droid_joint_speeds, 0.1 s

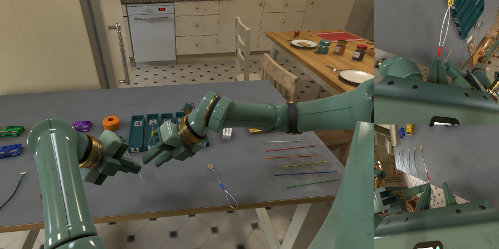R joints 49 35 -50 123 60 -92 126, 515 -90 131, 61 35 -71, -33 -70 -63, 30. L joints 63 -3 -32 59 108 -120 60, 545 -50 121, -23 -63 -74, -26 -70 67, 1. Torso joints 309. Camera 191 228 556, 46 -67 -58, -83 -56 -2

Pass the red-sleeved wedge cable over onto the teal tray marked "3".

[-0.18, 0.03, 0.01, 0.24, -0.22, 0.31, -0.12, 0.73, 0.01, -0.01, 0.01, -0.03, 0.02, -0.01, 0.01, 1.00, 0.000]
